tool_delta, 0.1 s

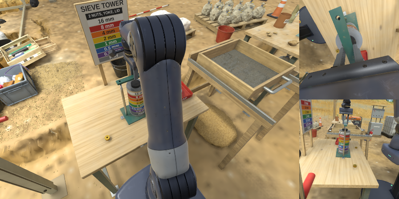R -76 480 578, 1 100 -1, -50 1 87, 25. Base. Camera 779, 0 76 65, 100 0 0

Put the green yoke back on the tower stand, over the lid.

R500499501500500500475
